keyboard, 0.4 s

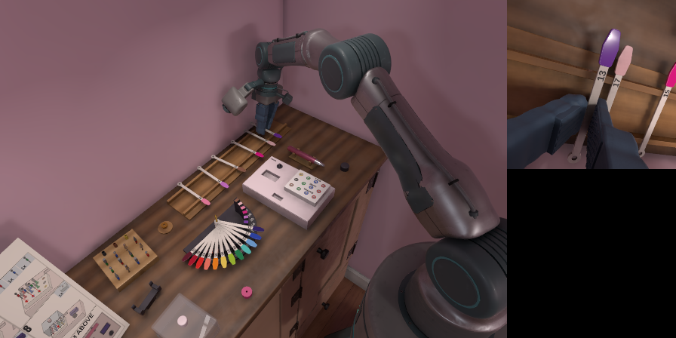R -15 731 869, -15 97 -17, -62 -22 -75, 7. Camera 768, -4 73 69, 100 6 0

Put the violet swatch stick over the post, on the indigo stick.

> a1 r72 s55 q5
